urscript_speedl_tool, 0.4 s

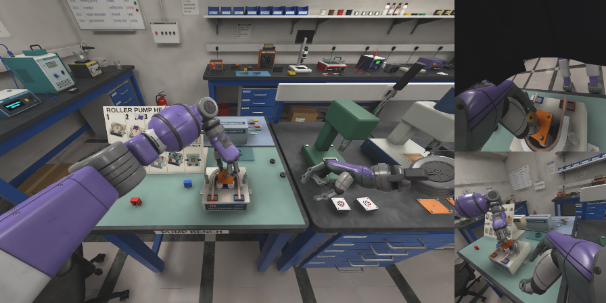R 237 362 252, -68 71 -19, -27 0 96, 26, tips 15 18 124, 15 75 125, 6 44 74, -10 40 66. L -6 414 363, 0 100 0, -73 0 68, 19, tips 16 -28 124, 24 -61 125, 6 -63 124, -10 -40 59. Base. Head 0 41. Camera 546, 0 66 75, 100 0 0

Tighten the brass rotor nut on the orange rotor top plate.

speedl(in_tool([0.000, 0.000, 0.000, 0.00, 0.00, 0.00]), a=5) # right
rq_move(186) # right
set_thumb([0.000, 0.000, 0.000]) # right
set_index([0.000, 0.000, 0.000]) # right
set_middle([0.000, 0.000, 0.000]) # right
set_ring([0.000, 0.000, 0.000]) # right
speedl(in_tool([0.000, 0.003, 0.001, -0.01, 0.02, -1.85]), a=5) # left
rq_move(175) # left
set_thumb([0.000, 0.018, 0.000]) # left
set_index([0.001, -0.022, 0.000]) # left
set_middle([0.000, -0.017, 0.000]) # left
set_ring([0.000, 0.000, 0.002]) # left
set_base([0.000, 0.000, 0.000])
set_head([0.00, 0.00])
